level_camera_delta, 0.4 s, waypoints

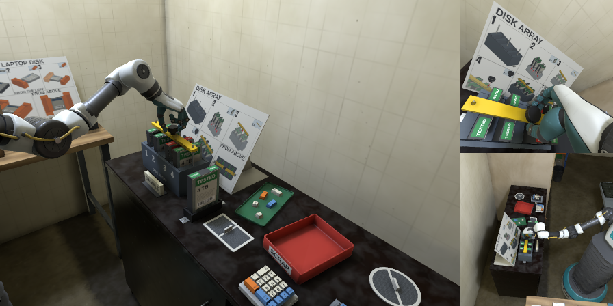R -175 442 958, 0 100 0, 92 0 39, 33, tips 15 24 124, 23 73 126, 6 71 126, -9 40 66, -21 39 60. Base. Camera 638, 3 48 87, 100 -6 0

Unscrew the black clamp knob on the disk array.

R501500500500396500479t503529490i498481495m499484494r500500495l500500497 B500500500
